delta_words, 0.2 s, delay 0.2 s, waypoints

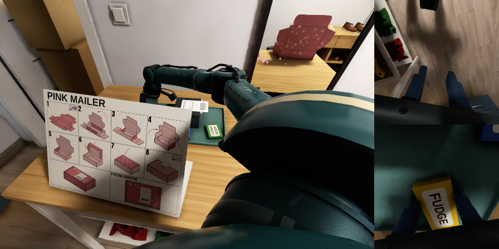R -164 492 588, -21 98 -3, 15 0 -99, 54. L -380 375 -62, 0 100 1, -64 1 -76, 33. Base. Head -50 42. Camera 1316, 0 67 74, 100 0 0

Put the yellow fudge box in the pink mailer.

R right 17 up 78 away 2 tipaway 0 close 9 L away 1 tipaway 0 B500500500 E500500
